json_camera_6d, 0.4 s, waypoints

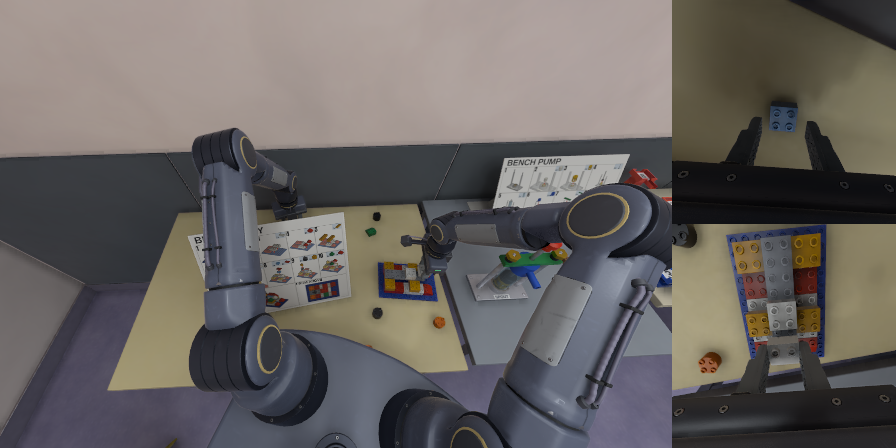R 275 141 799, 0 59 81, 7 -80 59, 31. L -161 0 969, 1 59 81, 95 -26 18, 46. Base. Camera 828, 0 -59 -81
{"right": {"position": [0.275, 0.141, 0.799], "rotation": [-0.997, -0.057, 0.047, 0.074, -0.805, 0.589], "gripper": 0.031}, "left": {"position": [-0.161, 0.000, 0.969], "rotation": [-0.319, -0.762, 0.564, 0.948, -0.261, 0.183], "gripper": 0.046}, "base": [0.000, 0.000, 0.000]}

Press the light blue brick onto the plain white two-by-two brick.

{"right": {"position": [0.273, 0.151, 0.815], "rotation": [-0.997, -0.059, 0.049, 0.077, -0.805, 0.589], "gripper": 0.021}, "left": {"position": [-0.161, 0.008, 0.980], "rotation": [-0.310, -0.765, 0.564, 0.951, -0.249, 0.185], "gripper": 0.046}, "base": [0.000, 0.000, 0.000]}
